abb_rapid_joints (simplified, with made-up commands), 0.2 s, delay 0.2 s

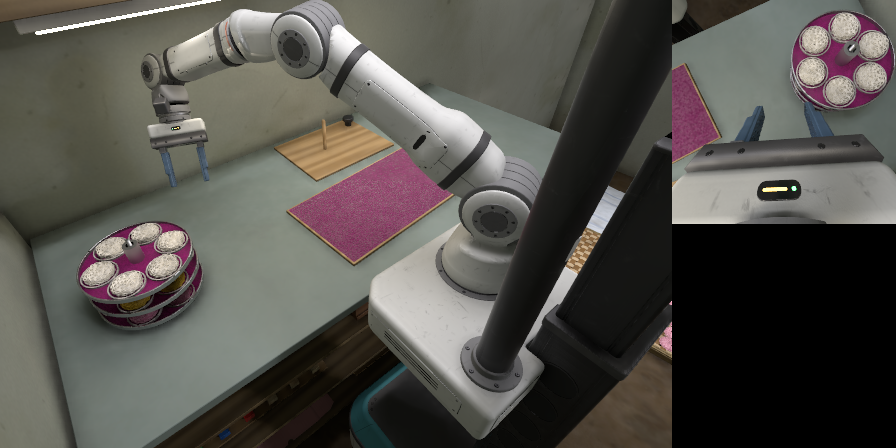R joints -27 52 59 23 92 42, 573 358 996, -50 19 -84, 33 94 2, 58. Torso joints 500. Base. Camera -183 499 1469, 61 -42 -67, -60 -80 -4
MoveAbsJ [-26.8,52.4,58.8,23.4,91.6,41.7], v10, fine, tool0;
g_MoveTo 57.8;
Set_torso [499.8];
Set_base [0.0,0.0,0.0];

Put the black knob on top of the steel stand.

MoveAbsJ [-22.0,56.4,52.7,12.9,100.6,21.6], v300, fine, tool0;
Set_base [0.1,0.0,0.0];
